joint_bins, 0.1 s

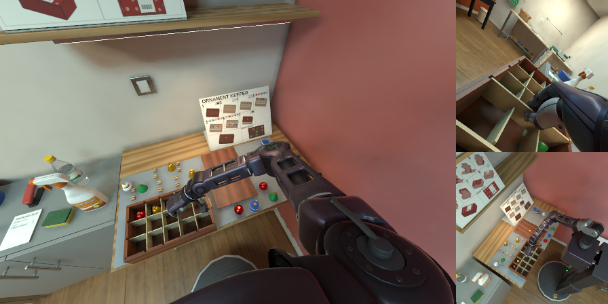R joints 62 23 -105 93 77 -23 -22, 384 92 74, 0 14 -99, 2 99 14, 0, tips 12 36 104, 20 45 105, 5 45 105, -8 33 50, -17 33 45. Torso joints 827. Base. Head -20 50. Camera 124 -28 704, 60 -22 -77, -34 -94 0

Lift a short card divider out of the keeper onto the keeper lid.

131 129 129 132 126 123 134 0 128 128 128 128 128 128 128 128 128 128 128 128 128 128 128 128 128 128 128 128 128
